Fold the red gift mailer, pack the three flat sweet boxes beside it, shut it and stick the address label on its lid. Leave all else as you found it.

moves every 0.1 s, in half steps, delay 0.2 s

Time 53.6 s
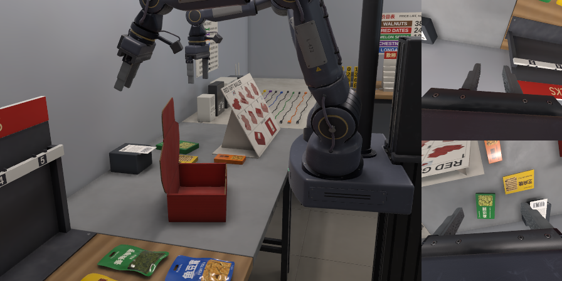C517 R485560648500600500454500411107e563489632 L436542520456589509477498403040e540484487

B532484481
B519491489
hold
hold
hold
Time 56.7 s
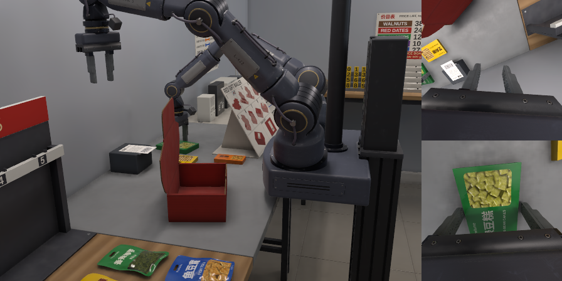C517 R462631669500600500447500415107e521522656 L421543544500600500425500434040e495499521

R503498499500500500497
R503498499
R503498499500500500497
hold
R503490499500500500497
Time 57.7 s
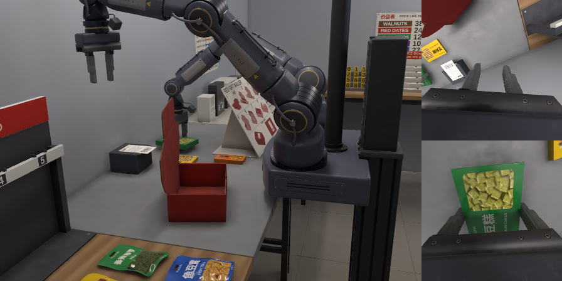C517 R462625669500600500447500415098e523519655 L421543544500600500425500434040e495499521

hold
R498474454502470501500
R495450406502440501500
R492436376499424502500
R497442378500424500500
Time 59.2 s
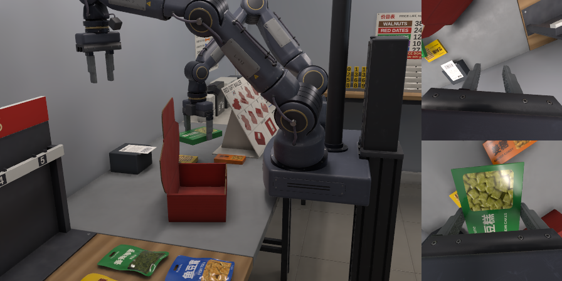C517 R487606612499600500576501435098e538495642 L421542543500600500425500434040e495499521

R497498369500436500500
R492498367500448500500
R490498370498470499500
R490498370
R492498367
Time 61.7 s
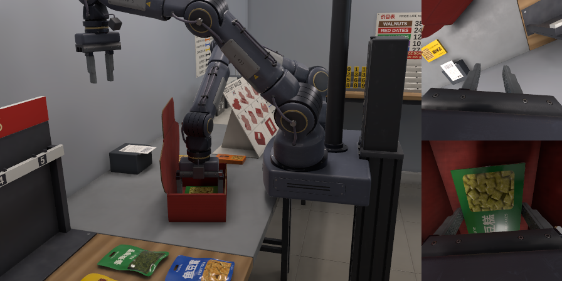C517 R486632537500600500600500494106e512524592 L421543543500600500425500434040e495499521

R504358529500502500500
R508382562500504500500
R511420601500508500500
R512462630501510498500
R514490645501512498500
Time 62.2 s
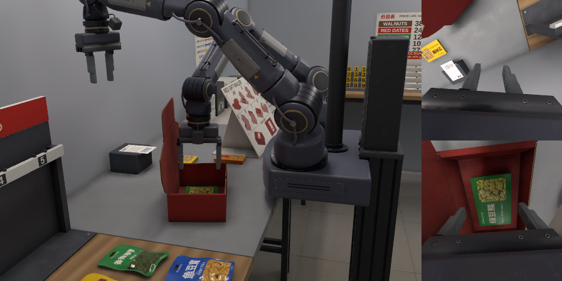C517 R486606545499600500600501492093e519509602 L421543543500600500425500434040e495499521

R511498646500512500500
R504506647500512500500
R491514642501512498500
R466528637501514498500e506518579
R445540627500514500500
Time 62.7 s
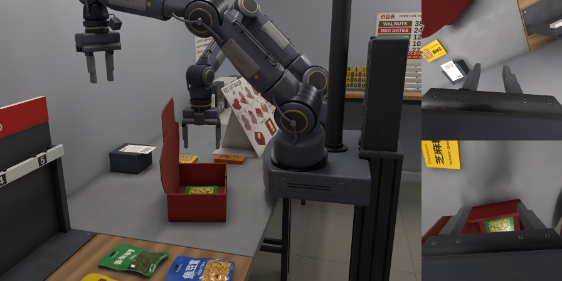C517 R488604582500600500598500481093e528499627 L421543543500600500425500434040e495499521

R429548614500512500500
R425552604502512501500
R437544583502510501500
R457530557502506501500
R479514530
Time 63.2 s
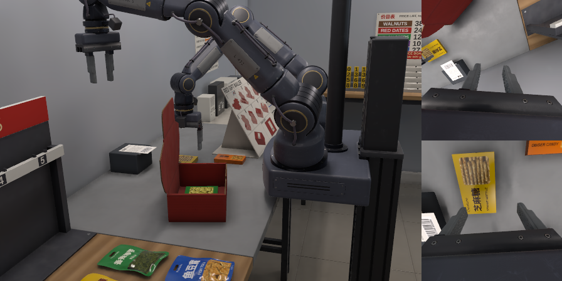C517 R472616611500600500596500470093e525507643 L421543543500600500425500434040e495499521

hold
R500498500
hold
R502504501
R505532503
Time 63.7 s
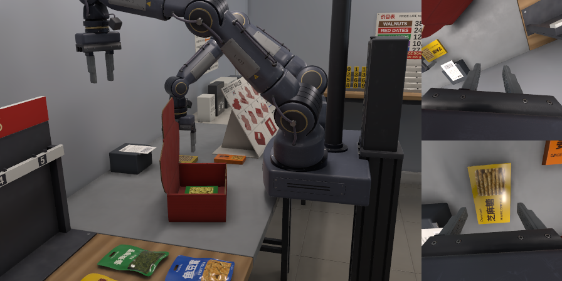C517 R467619617500600500595500469093e522512646 L421542543500600500425500434040e495499521

R509560504
R507568504
R506558501500500500497
R503530499
R503510499
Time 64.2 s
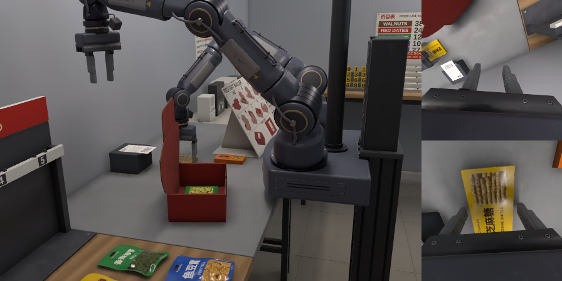C517 R468630618500600500595500469093e519517645 L421543543500600500425500434040e495499521

R502498501
R502498501499500502497
hold
R502498501500500500497
hold
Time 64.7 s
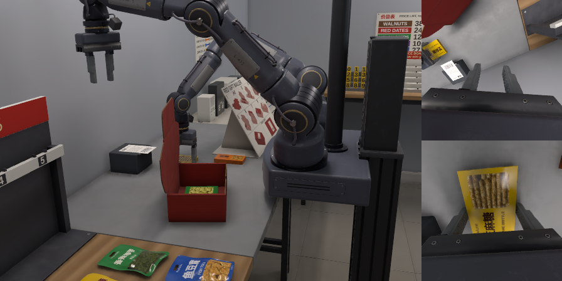C517 R468633618500600500595500469087e517519645 L421543543500600500425500434040e495499521

R503498499500500500497
hold
R502490501
R505448509
R509402522
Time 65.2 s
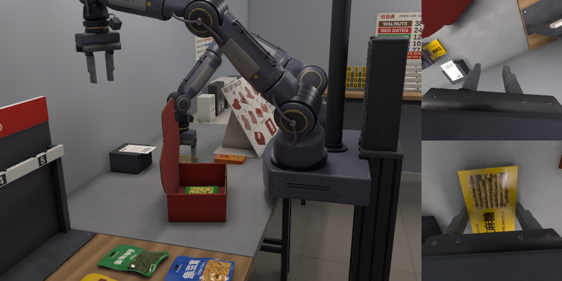C517 R468633618500600500595500469084e517519645 L421543543500600500425500434040e495499521

R516378539
R520378554500498500500
R523388562
R522394564
R520412554
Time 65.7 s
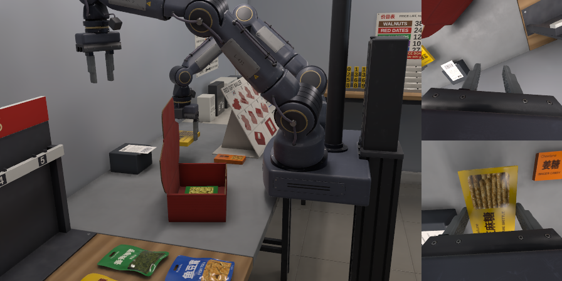C517 R471608627499600500595501470084e530506650 L421542543500600500425500434040e495499521

R516440537
R507470517501498498500
R504488506
hold
hold
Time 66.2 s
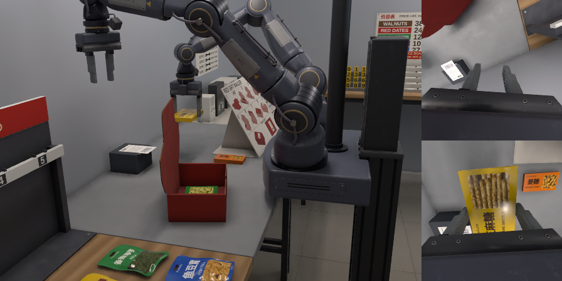C517 R474592637500600500596500471084e543498654 L421543543500600500425500434040e495499521

R503498499
hold
hold
hold
R503498499
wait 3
B494503504
B483509511
B469515519
B459520525
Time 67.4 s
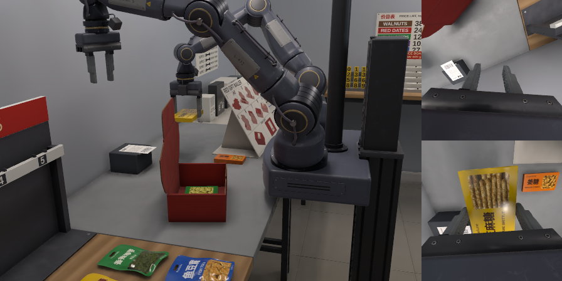C517 R474592636500600500596500471084e543498654 L421543543500600500425500434040e495499520

B450524531
B445527535
B442528537
B441528537
B444526535
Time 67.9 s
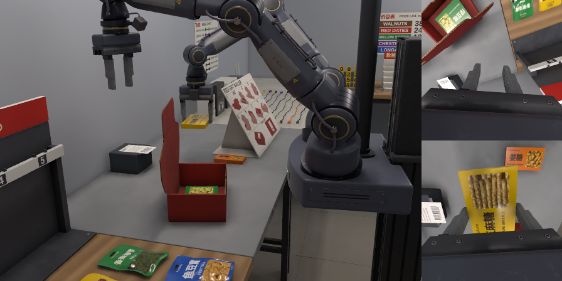C517 R486592609500600500598500480084e552498633 L442542511500600500431500427040e518499495

R502500501 B450523531
B459519525
B471514518
B483509512
hold
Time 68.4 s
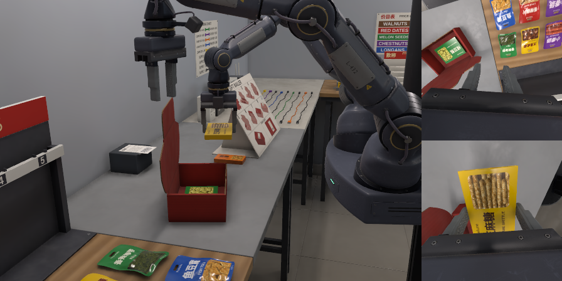C517 R504591577500600501600500491084e566498609 L471542475500600500440500420040e547499469

hold
hold
R504496500
R505494498499500502500
hold
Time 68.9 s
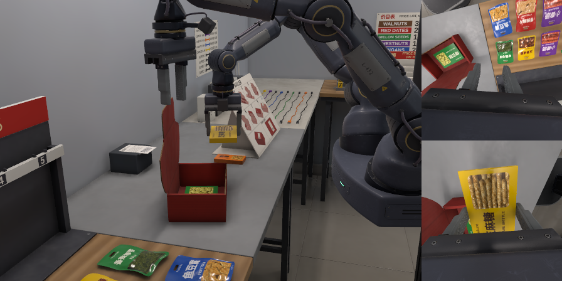C517 R506592573501600500600500493084e568498605 L475543470500600500442500419040e552499465

hold
hold
R478514458 L491538513500526500500
R454532413 L482578527500550500500
R439544388 L474604534500564500500
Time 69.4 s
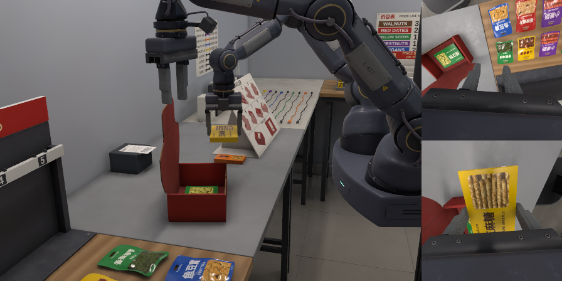C517 R506592572500600500600500493084e568498606 L476543469500600500442500419040e553499464

R438546390 L473602532500564500500
R445552398 L477598533500564500500
R450566407 L476598535500564500500
R462590432 L476598535502564501500
R475606459 L477594533501562503500
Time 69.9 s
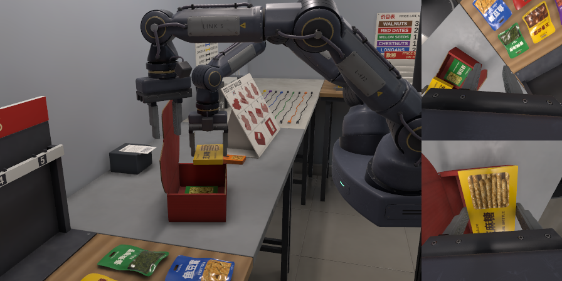C517 R492603548500600500600500493084e551511589 L469566477501600500409500458040e547505465

R489596481 L482576527499550502500
R496572494499500502508 L488554521499536502500
R499536502 L495526511500518500500
hold
hold
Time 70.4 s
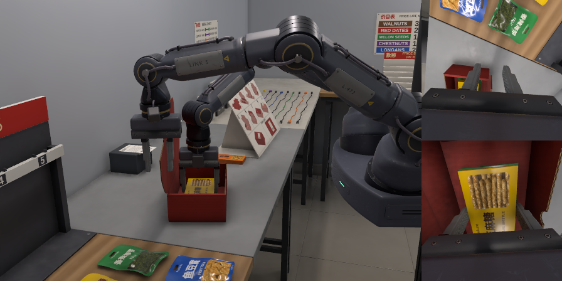C517 R486626537500600500600500493084e541527578 L463588484500600500400500504040e539515467

R504500502
hold
hold
hold
hold
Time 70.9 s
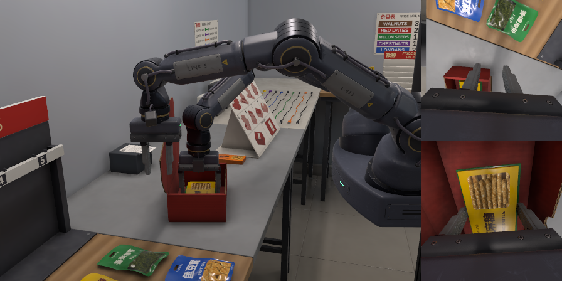C517 R486627537500600500600500493092e540528578 L463589485500600500400500507040e539516467

R502462501
R504426502
R506408510
R511416523
R515434547
R522458569
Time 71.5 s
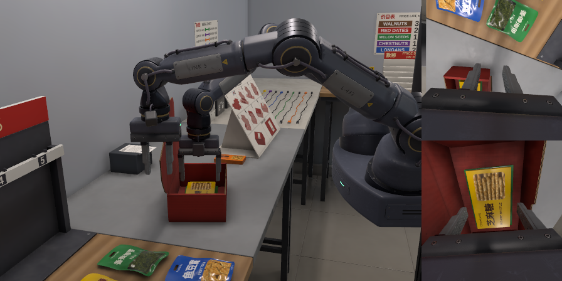C517 R487613538500600500600500494092e543521580 L463589485500600500400500507040e539516467

R528486583
R529502586500502500475e523484562
R528512585500504500500
R528512587500512500500
R529512586502536501500
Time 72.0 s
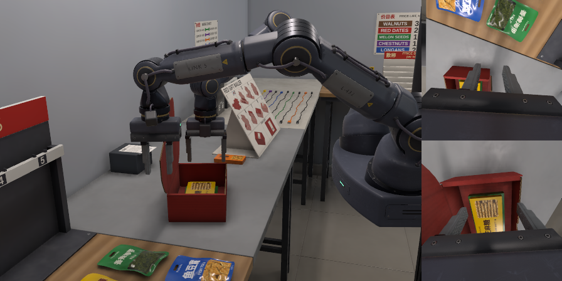C517 R492607557500600500600500493092e551512592 L463589485500600500400500507040e539516467

R529514586504562502500
R529514586504576502500
R528512585504578502500
R528512585504576502500
R529514586504578502500
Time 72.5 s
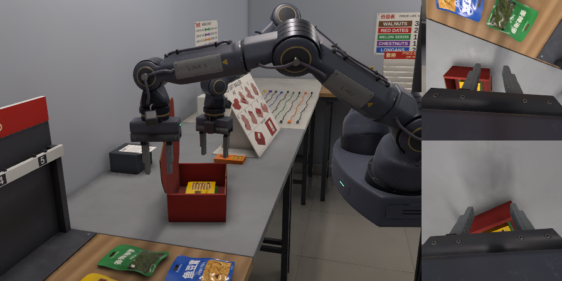C517 R499611579499600502587502450067e558507603 L463589485500600500400500507040e539516467

R530514584504578502500
R528512583504576502500
R529512586504576502500
R529512586504578502500
R528514585504578502500
